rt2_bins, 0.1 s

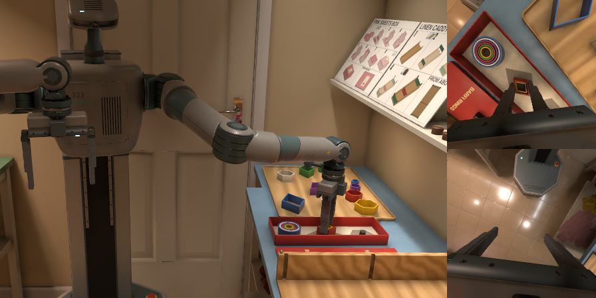R 510 -115 274, 0 0 -100, 0 100 0, 128. L 475 665 33, -1 0 -100, -64 76 0, 35. Base. Camera 1619 -95 694, -90 32 -30, 32 95 4

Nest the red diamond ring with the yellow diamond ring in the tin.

0 128 128 128 128 128 128 0 128 128 128 128 128 128 155 128 128 128
